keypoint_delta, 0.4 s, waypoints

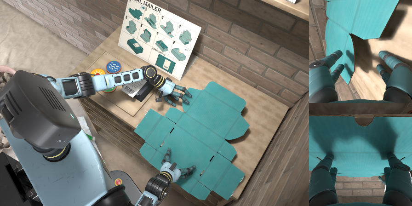R 99 1168 326, 47 61 64, -80 0 59, 112, tips 18 -67 131, 19 66 131, -19 66 131, -19 -66 131. L 119 1136 621, 73 62 -31, -57 79 24, 79, tips 18 48 131, 19 -48 131, -19 -48 131, -19 48 131. Base. Camera 1989, -1 88 47, 100 1 0

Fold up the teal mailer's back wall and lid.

R500501500501500500500500500t501502500i500500500m500500500r500500500 L540500468499504501503496498t500500500i500500500m500500500r500500500 B500500500
